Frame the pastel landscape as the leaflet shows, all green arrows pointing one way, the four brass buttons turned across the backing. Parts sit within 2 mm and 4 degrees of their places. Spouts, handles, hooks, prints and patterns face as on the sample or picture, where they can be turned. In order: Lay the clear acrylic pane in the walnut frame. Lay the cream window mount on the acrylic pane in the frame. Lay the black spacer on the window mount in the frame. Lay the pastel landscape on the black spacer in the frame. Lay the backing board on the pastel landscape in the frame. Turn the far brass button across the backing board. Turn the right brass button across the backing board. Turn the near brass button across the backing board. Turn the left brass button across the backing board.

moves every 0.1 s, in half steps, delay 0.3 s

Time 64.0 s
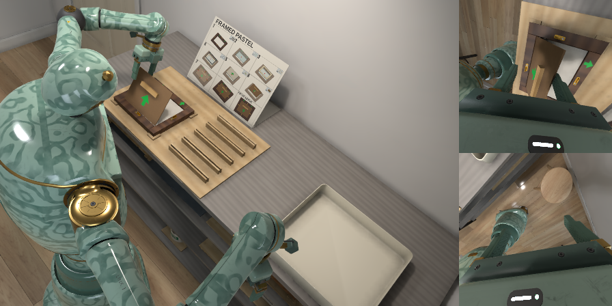C550 R537724340500600501536501407110e490695293 L446755550474593476566535566070e390697549

L522570526
L516562519
L508550512
L505536508
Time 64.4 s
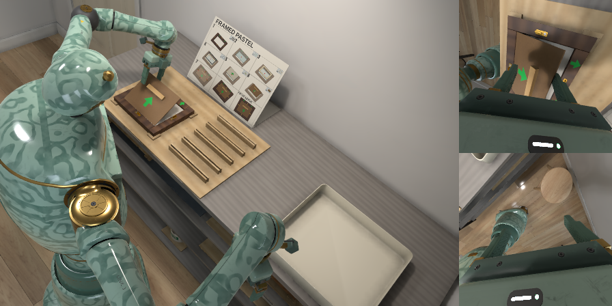C550 R537724340499600500536501407110e490695293 L453767557473593475566536566070e401696551

L506520507
L506506507501500498500
L506500507
L506498507
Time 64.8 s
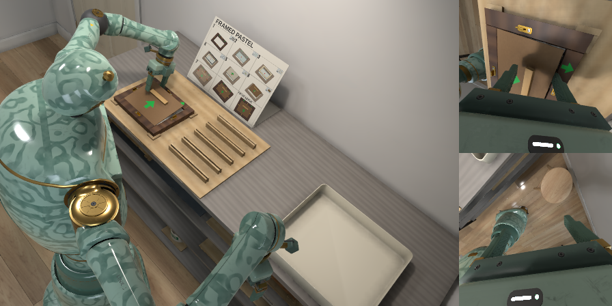C550 R537724340500600501536501407110e490695293 L456778560473593475566536566070e408699551

hold
hold
hold
L500484500503500499460
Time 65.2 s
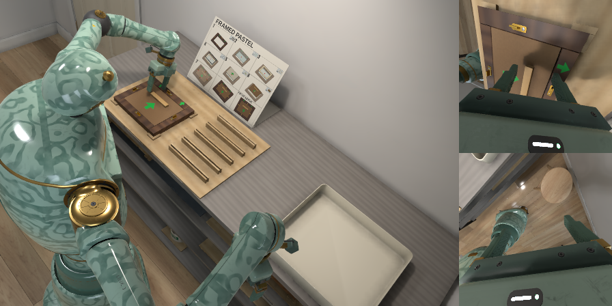C550 R537724340500600501536501407110e490695293 L457779562474593476566536566070e409699551

L504472501506500496460
L510476502511500487460
L518488503518500481485
L522496504521500478500
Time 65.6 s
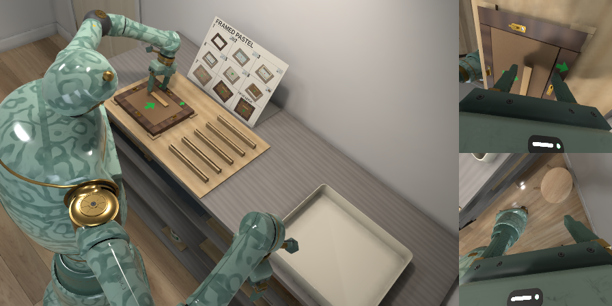C550 R537724340499600500536501407110e490695293 L458778562474594476567535566067e409699551

L528498506522500476500
L537504505521500478500
L542512503518500481500
L536524501511500489500
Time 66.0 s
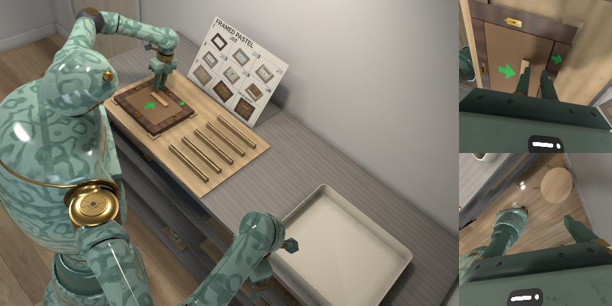C550 R537724340499600501536501407110e490695293 L461775563486598487570519569021e403698551

L523532500
L511528500
L502520501
L500510500
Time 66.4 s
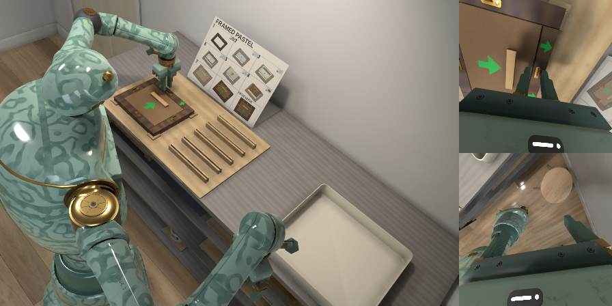C550 R537724340499600501536501407110e490695293 L469777563498600499571502570021e402699551

hold
L500500500
hold
hold
